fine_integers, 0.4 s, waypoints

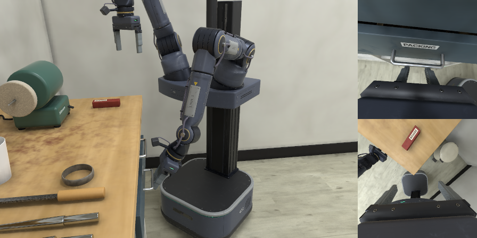R 439 -79 477, 0 0 -100, 0 -100 0, 110. L 588 168 38, 40 -40 -82, -70 -71 0, 40. Camera 1185 796 647, -70 -59 -39, -63 77 -3
43859,-7940,47658,31406,-2,-32,11000,58769,16772,3837,25882,-10633,8044,3997

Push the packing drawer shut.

43846,-7950,47652,31413,-1,-17,11000,60039,15555,4094,25831,-10695,8166,3982
